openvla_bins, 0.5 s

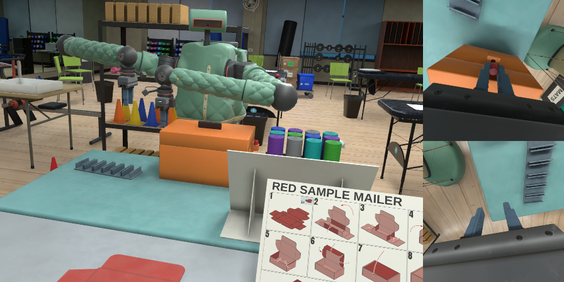R -386 -181 1730, -5 96 27, -22 26 -94, 40. L -205 -75 1618, -5 96 27, 22 -26 94, 16. Camera 586, 5 -96 -27

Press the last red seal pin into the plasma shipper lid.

128 128 128 128 128 128 92 130 130 127 127 129 128 0
